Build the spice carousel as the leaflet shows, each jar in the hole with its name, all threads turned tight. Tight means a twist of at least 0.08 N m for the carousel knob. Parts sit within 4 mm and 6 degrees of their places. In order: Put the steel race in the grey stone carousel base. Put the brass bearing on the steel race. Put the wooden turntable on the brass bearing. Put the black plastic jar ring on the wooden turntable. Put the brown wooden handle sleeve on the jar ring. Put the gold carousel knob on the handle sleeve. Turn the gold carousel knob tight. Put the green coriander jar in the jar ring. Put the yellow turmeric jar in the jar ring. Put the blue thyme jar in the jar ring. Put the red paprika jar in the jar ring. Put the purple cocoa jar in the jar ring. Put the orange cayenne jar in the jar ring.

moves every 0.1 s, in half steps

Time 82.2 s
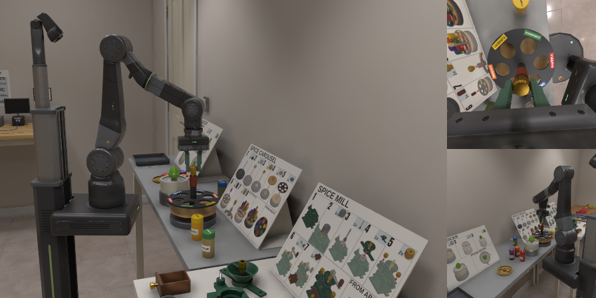C513 R473609641500600500401500487031e400499664

R500500500500608500500
R498500499500606500500
R498500499500606500500
R498500499500606500500
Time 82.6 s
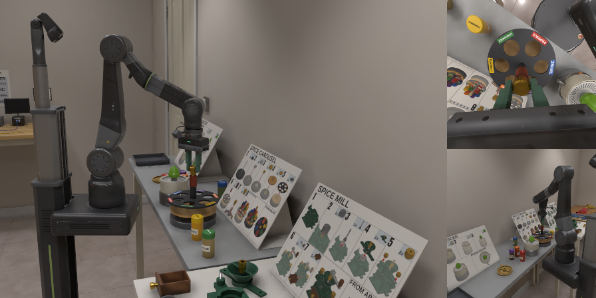C513 R473609641500600500423500564031e400499664

R498500499500602500500
R498500499500582500500
R498500499500556500510
R498500499500528500500
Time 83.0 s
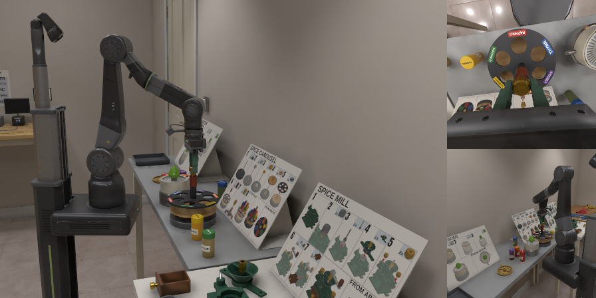C513 R473609641500600500471500596031e400499664

hold
hold
R498500499500500500500
hold
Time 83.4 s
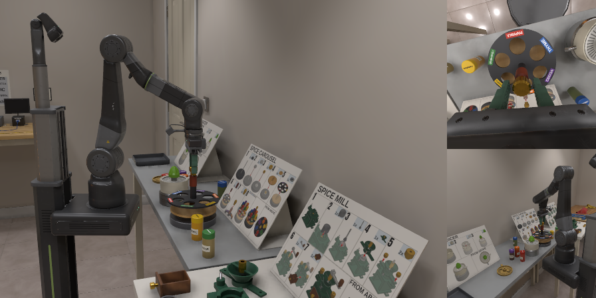C513 R473609641500600500478500598041e400499664

R499498502500494500500
R499498502500464500500
R500498500500430500500
R500500500500408500500
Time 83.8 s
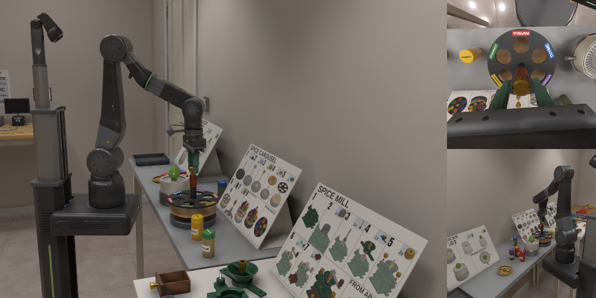C513 R473609641500600500452500588041e400499664

R500500500500398500500
R498500499500394500500
R498498499500394500500
R499498502500394500500
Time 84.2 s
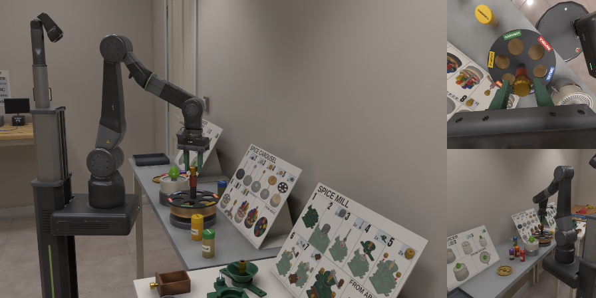C513 R473609641500600500404500527041e400499664

R499500502500394500500
R498500499500394500500
R498500499500394500500
R500500500500394500500
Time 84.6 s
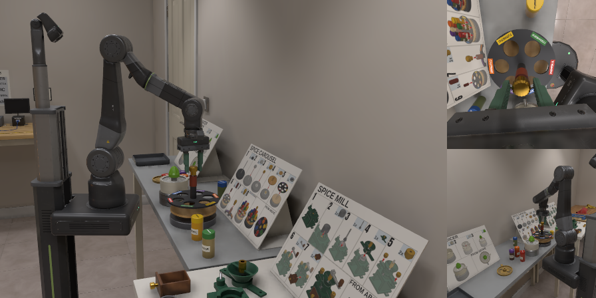C513 R473609641500600500415500448041e400499664

R500500500500394500500
R500498500500394500500
R497498501500394500500
R497500501500394500500
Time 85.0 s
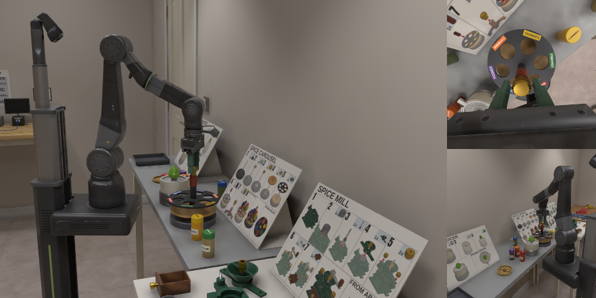C513 R473609641500600500480500402041e400499664

R500500500498394499500
R500500500498394499500
R497500501500392500500
R498498499500394500500
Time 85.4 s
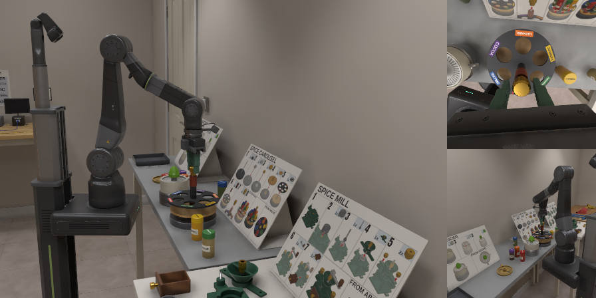C513 R473609641500600500558500419041e400499664

R500498500500394500500
R500500500500394500500
R500500500500398500500
R500500500500418500500
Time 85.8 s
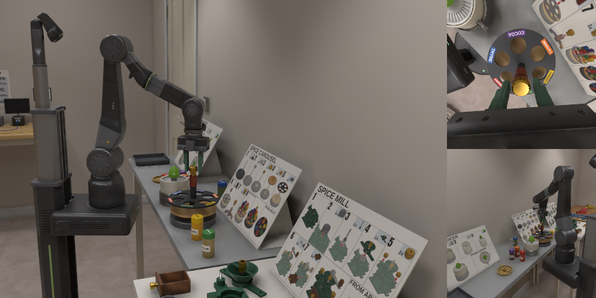C513 R473609641500600500597500476041e400499664

R497500501498444499500
R497498501498472499500
R499498502500492500500
R500500500
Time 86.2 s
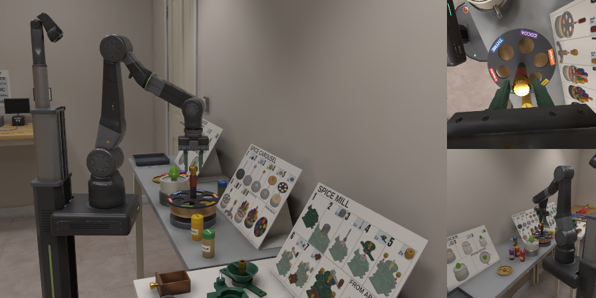C513 R473609641500600500599500512041e400499664

R500500500500500500460
hold
hold
R498500499
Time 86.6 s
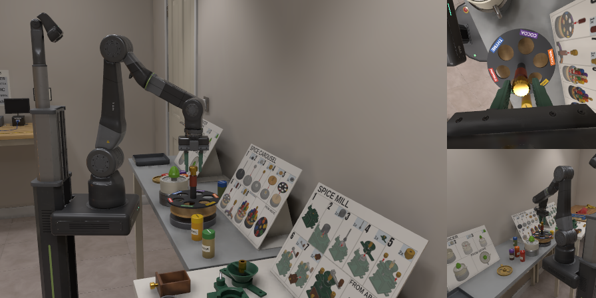C513 R473609641500600500599500512038e400499664

hold
hold
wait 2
R500500500500538500500
R500500500500576500500
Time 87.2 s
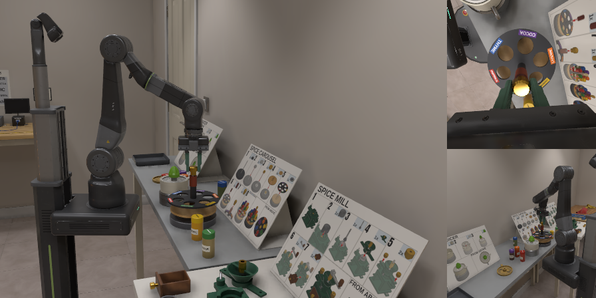C513 R473609641500600500600500500031e400499664

R500500500500592500500
R500500500500600500500
R500500500500606500500
R500500500500606500500
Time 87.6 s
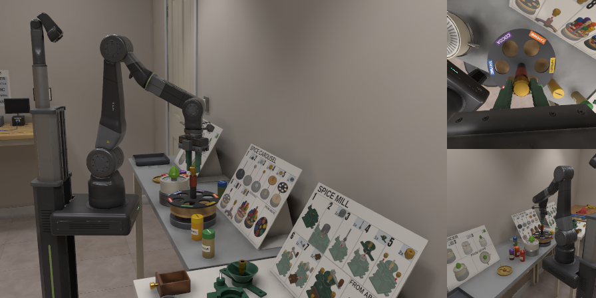C513 R473609641500600500573500431031e400499664

R500500500500606500500
R498500499500606500500
R498500499500606500500
R498500499500606500500
